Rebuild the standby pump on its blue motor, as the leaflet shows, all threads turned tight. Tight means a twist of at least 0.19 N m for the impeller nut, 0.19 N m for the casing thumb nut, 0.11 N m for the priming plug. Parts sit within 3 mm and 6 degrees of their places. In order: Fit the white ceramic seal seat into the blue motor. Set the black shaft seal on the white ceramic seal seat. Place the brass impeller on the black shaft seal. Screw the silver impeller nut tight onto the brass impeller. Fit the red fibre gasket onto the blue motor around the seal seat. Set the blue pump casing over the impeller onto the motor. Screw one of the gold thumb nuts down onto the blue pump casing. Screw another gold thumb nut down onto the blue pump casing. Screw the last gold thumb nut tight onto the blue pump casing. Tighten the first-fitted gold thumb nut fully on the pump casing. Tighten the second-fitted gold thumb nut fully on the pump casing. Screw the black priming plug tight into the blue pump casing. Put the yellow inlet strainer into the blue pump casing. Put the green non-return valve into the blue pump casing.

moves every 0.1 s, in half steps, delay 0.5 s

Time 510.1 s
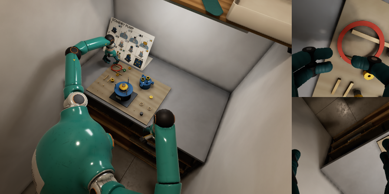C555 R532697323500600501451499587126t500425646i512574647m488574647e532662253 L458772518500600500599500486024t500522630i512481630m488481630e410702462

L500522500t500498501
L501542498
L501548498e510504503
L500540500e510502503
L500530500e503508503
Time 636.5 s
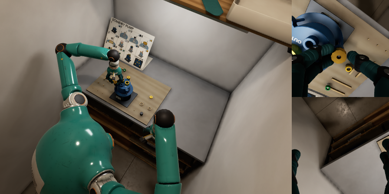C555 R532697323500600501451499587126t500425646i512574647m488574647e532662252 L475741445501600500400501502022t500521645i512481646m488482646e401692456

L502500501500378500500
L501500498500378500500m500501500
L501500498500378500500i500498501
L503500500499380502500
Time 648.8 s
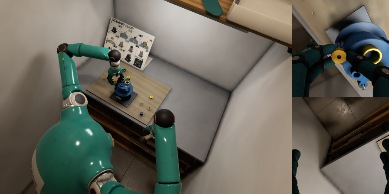C555 R532697324500600501451499587126t500425646i512574647m488574647e531662252 L476742445500600500595500530014t500516645i512485646m488485646e402693457

L497500497500622500500
L498498499500622500500
L497498500500620500500
L497500500500620500500
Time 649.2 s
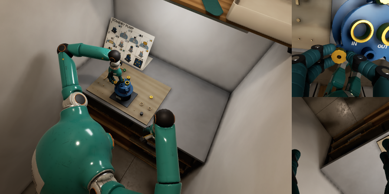C555 R532697323500600501451499587126t500425646i512574647m488574647e531662252 L476742445500600500576500435014t500516645i512485646m488485646e402693457

L497500500500622500500
L497498500500622500500
L500500500500622500500
L500500500499622502500
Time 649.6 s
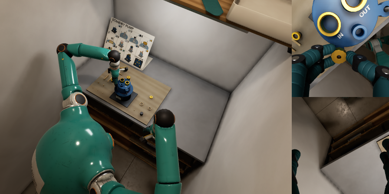C555 R532697323500600501451499587126t500425646i512574647m488574647e531662252 L475742445500600500497500400014t500516645i512485646m488485646e402693457

L500500500499614502500
L500500500500572500500
L498500499500528500500i500511496m500508497
hold
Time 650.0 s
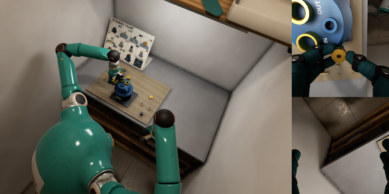C555 R532697323500600501451499587126t500425646i512574647m488574647e531662252 L475742445501600500420501440014t500516645i512484647m488485646e401692456

hold
Lt500491497i500508498m500506498
Lt500497499i500503499m500502499
Lt500501500i500499500m500499500
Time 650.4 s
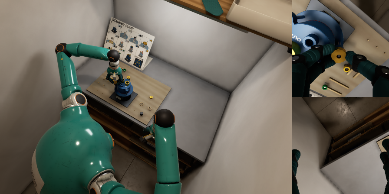C555 R532697323500600501451499587126t500425646i512574647m488574647e531662252 L475742445501600500400501501013t500516645i512484647m488486646e400691456

L501500498t500502500i500498500m500498500
Lt500503500i500497500m500497500
Lt500504500i500496500m500495500
hold
Lm500495500
Lm500495500
Lm500495500
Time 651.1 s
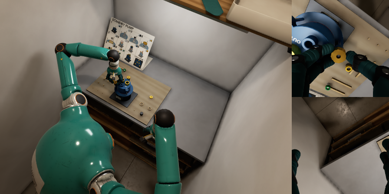C555 R532697323500600501451499587126t500425646i512574647m488574647e531662252 L475742445501600500400501502017t500518645i512482647m488484647e401691456

L500500500500492500500m500494501
L500498500500454500500
L501496498499412502500m500494501
L503498500499390502500
L503500500500388500500
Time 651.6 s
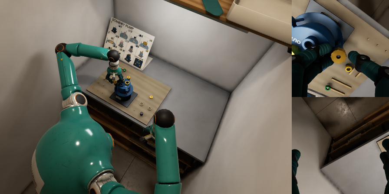C555 R532697323500600501451499587126t500425646i512574647m488574647e531662252 L475742445501600500400501501024t500521645i512478647m488482646e401692456

L500500500500388500500t500501500i500500499m500501500
L500500500500388500500m500502500
L503502500500386500500i500498500m500503500
L503502500500386500500
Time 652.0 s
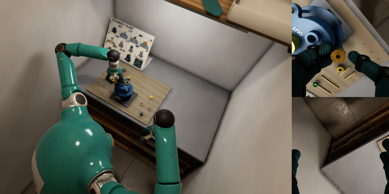C555 R532697323500600501451499587126t500425646i512574647m488574647e531662252 L475741445500600499409500460026t500521645i512478647m488477646e401692456

L503500500499388502500m500501500
L502500501500388500500
L502500501500388500500
L502500501500386500500
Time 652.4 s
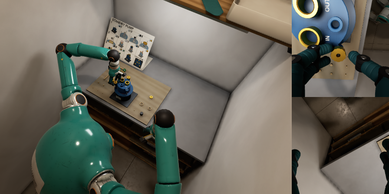C555 R532697323500600501451499587126t500425646i512574647m488574647e531662252 L475741445501600500459500409027t500522645i512479646m488477646e401692456

L502500501500386500500
L502500501500388500500
L500500503500388500500
L500500503500388500500
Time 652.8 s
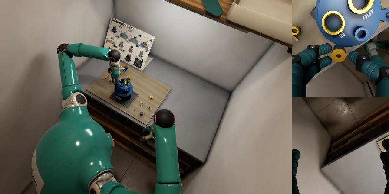C555 R532697323500600501451499587126t500425646i512574647m488574647e531662252 L476741445500600500549500413026t500522645i512478647m488479646e402693457

L499500502500388500500
L499500502500388500500
L499500502500386500500
L499500502500386500500t500501500
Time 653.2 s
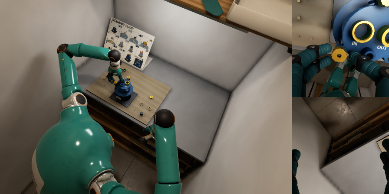C555 R532697323500600501451499587126t500425646i512574647m488574647e531662252 L476741445500600500598500478026t500522645i512478647m488479646e402694457

L499500502500386500500
L499500502500388500500
L497500500500388500500
L498500499500388500500
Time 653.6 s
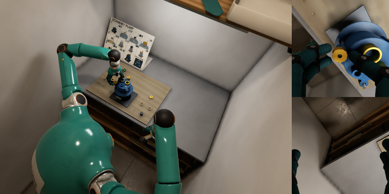C555 R532697323500600501451499587126t500425646i512574647m488574647e531662252 L476741446500600500582500557026t500522645i512478647m488479646e402693457

L498500499500386500500
L498500499500386500500
L498502499500388500500
L498504499498396499500t500496500i500504500m500504500
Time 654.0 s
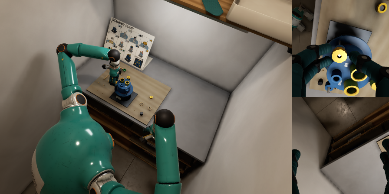C555 R532697323500600501451499587126t500425646i512574647m488574647e531662252 L475741446501600500523500597027t500523645i512478647m488479646e402693457

L498504499498432499500t500495500i500505500
Lt500495500i500505500m500504500
L500500500t500495500i500505500m500504500
Lt500495500i500505500m500499500
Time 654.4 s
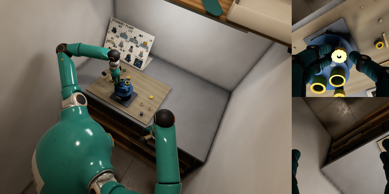C555 R532697323500600501451499587126t500425646i512574647m488574647e531662252 L475741446500600500435500576027t500523645i512478647m488479646e401692457

Lt500499500i500501500m500501500
Lt500495497i500504498m500505498
Lt500490495i500507496m500509497
L500500500500508500500t500491496i500507497m500508497
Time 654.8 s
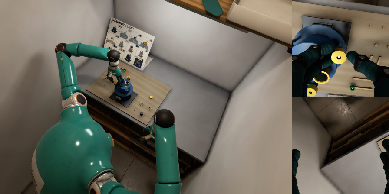C555 R532697323500600501451499587126t500425646i512574647m488574647e531662252 L475742445501600500410501544020t500519645i512482647m488482646e401691456

L502500501500550500500m500507498
L502500501500594500500
L502500501500616500500t500491497
L503498503500620500500t500490497i500507498m500507498
L504498501500622500500t500489496i500508498m500508498
L503500500500622500500t500488495i500509497m500509497
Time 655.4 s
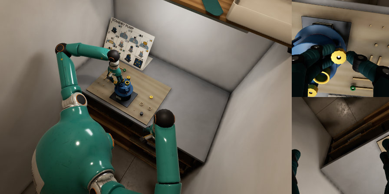C555 R532697323500600501451499587126t500425646i512574647m488574647e531662252 L475742445501600500414501550016t500517645i512484646m488483646e401692456

L504500498501622498500
L503500497501620498500
L503500497500622500500
L503500497500622500500e504500501
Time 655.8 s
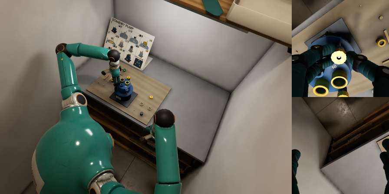C555 R532697323500600501451499587126t500425646i512574647m488574647e531662252 L475742446500600499480501598016t500517645i512484646m488483646e401693457

L501500496500622500500
L501498496500622500500
L499500494500622500500
L499500494500620500500
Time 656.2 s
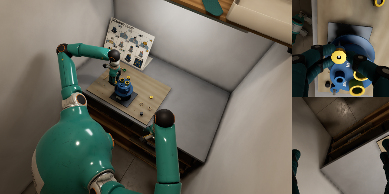C555 R532697324500600501451499587126t500425646i512574647m488574647e531662252 L476742446501600500564500577015t500517645i512485646m488484646e402693457

L498500496500620500500
L498500496500622500500
L495500496500622500500
L495500496500622500500
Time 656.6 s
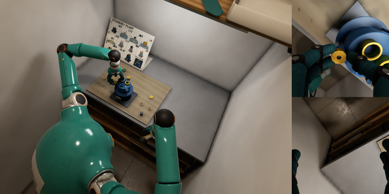C555 R532697323500600501451499587126t500425646i512574647m488574647e531662252 L476742446500600499600500497015t500517645i512485646m488484646e402693457

L496500499500622500500
L496500499500622500500
L496500499500622500500
L494500501500620500500
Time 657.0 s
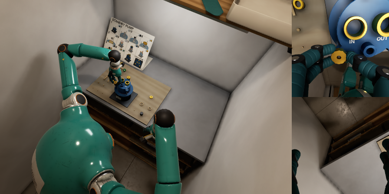C555 R532697323500600501451499587126t500425646i512574647m488574647e531662252 L476742445500600500561499421015t500517645i512485646m488483646e402693457

L496500502500622500500
L499502502500622500500
L499502502500622503500
L500500500500616503500i500511496
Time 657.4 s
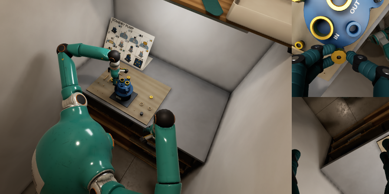C555 R532697323500600501451499587126t500425646i512574647m488574647e531662252 L476742445501600500476500403015t500517645i512484646m488484646e401693457

L500500500500572500500
L500502500500526500500
hold
hold
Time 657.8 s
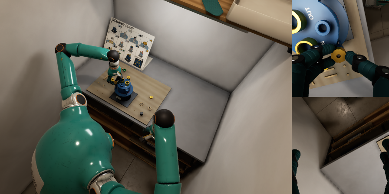C555 R532697323500600501451499587126t500425646i512574647m488574647e531662252 L475742445501600500409501458014t500515645i512483646m488485646e401692456

L501502498499500502500t500492497i500509497m500505498
Lt500497499i500503499m500501499
Lt500501500i500499500m500499500
Lt500502500i500498500m500497500
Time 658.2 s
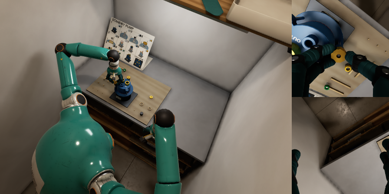C555 R532697323500600501451499587126t500425646i512574647m488574647e531662252 L475742445501600500400501500014t500515645i512483646m488485646e401692456

Lt500503500i500497500m500496500
Lt500503500i500497500m500496500
Li500497500m500496500
L500502500m500496501
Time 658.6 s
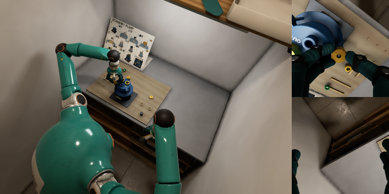C555 R532697323500600501451499587126t500425646i512574647m488574647e531662252 L475742445501600500400501500017t500517645i512482647m488485646e401692456

L500502500500492500500i500499500m500495501
L501500498500454500500m500495501
L501496498499412502500m500495501
L500498500499390502500m500496501
L500500500500386500500
L501500498500386500500t500501500m500500501
